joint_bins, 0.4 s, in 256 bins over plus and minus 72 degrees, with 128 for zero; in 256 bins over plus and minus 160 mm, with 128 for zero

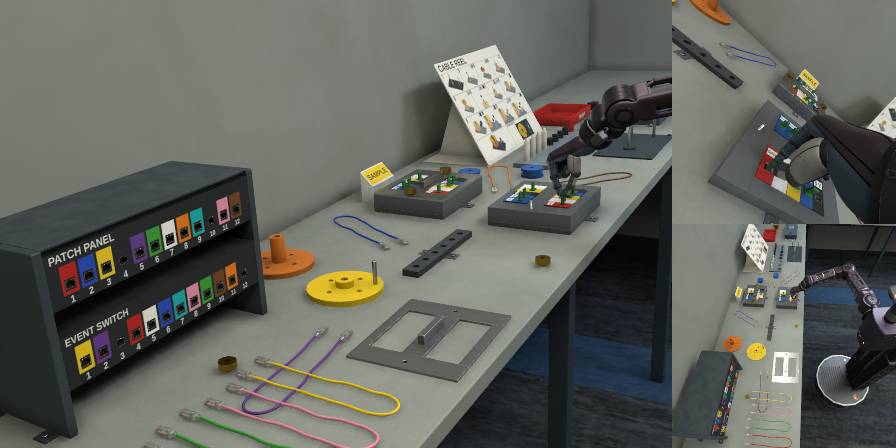R joints 93 89 -105 97 66 -44 36, 466 -479 73, 5 0 -100, 96 -28 5, 0, tips 13 31 104, 14 43 105, 5 37 54, -8 35 49, -18 34 43. Torso joints 644. Base. Camera 260 1039 529, 40 -86 -32, -91 -40 -8

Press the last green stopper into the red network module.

128 125 128 124 133 127 122 1 128 128 128 128 128 128 128 128 128 128 128 128 128 128 128 128 128 128 128
